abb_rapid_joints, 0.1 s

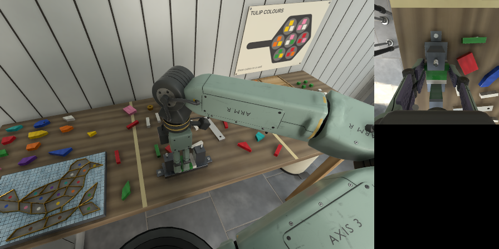R joints 91 109 -73 137 -65 87 139, 517 -88 53, 0 0 -100, 100 0 0, 49. Torso joints 615. Base. Camera 234 -24 487, 67 -21 -71, -30 -95 0
MoveAbsJ [90.7,108.7,-72.5,137.2,-64.8,87.4,138.8], vmax, fine, tool0;
g_MoveTo 48.8;
Set_torso [614.9];
Set_base [0.0,0.0,0.0];

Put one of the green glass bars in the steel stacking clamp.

MoveAbsJ [90.5,108.5,-73.6,137.8,-65.7,86.7,139.3], vmax, fine, tool0;
g_MoveTo 43.1;
Set_base [-0.2,-0.1,0.0];
